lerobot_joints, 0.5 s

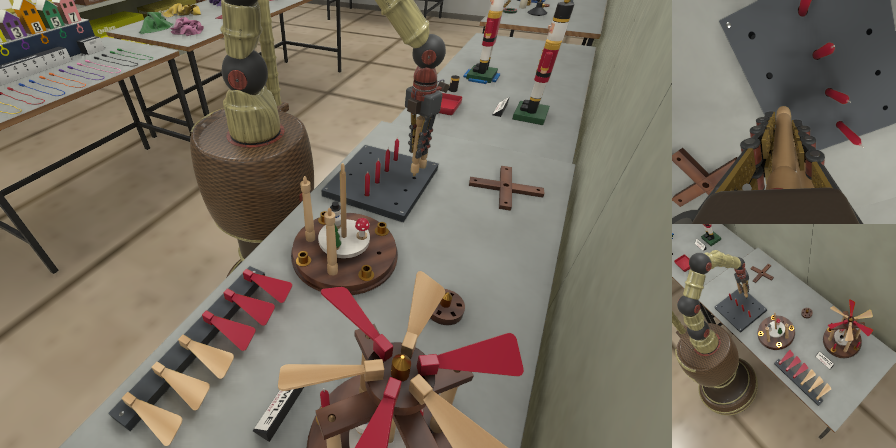R joints -19 7 35 98 0 39 130, 513 167 111, 0 0 -100, -94 35 0, 21. Torso joints 194. Base. Camera 814 -846 726, -38 65 -66, 87 48 -3
{"j1.pos": -18.9, "j2.pos": 7.0, "j3.pos": 34.7, "j4.pos": 98.4, "j5.pos": 0.0, "j6.pos": 39.4, "j7.pos": 129.6, "grip.pos": 16, "t1.pos": 194.3, "forward.pos": 0.0, "left.pos": 0.0, "turn_left.pos": 0.0}

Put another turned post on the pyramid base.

{"j1.pos": -7.7, "j2.pos": 2.7, "j3.pos": 32.3, "j4.pos": 100.0, "j5.pos": 0.3, "j6.pos": 44.8, "j7.pos": 125.8, "grip.pos": 0, "t1.pos": 194.4, "forward.pos": 0.1, "left.pos": 0.0, "turn_left.pos": 0.0}
